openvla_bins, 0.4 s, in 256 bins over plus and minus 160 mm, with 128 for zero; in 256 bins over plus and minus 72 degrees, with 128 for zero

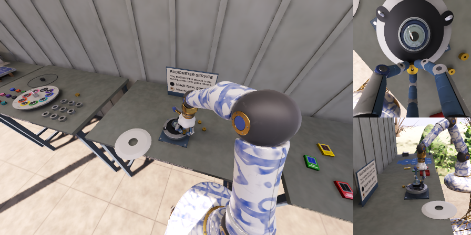R 44 77 718, -7 61 79, 96 -18 23, 16, tips 0 -15 146, 15 5 146, -14 11 146. Base. Head 17 48. Camera 673, 0 -67 -74

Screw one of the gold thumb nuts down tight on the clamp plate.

128 128 128 128 128 128 38 128 107 140 160 133 147 104 150 147 128 128 128 128 128
